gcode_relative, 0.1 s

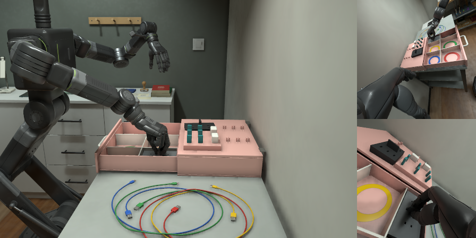R 526 -338 871, 9 0 -100, 99 -8 9, 1, tips 15 39 125, 24 54 126, 5 55 125, -10 43 56, -22 42 51. L 458 214 1085, 0 0 -100, -57 82 0, 96, tips 15 12 123, 21 -106 124, 4 -106 125, -13 -107 122, -28 -104 102. Base. Camera 641 -1363 1324, -4 95 -31, 100 4 0

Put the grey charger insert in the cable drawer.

T1 G91 G1 X-0.3 Y0.1 Z-2.2 A0.0 B0.0 C0.0 S0.3
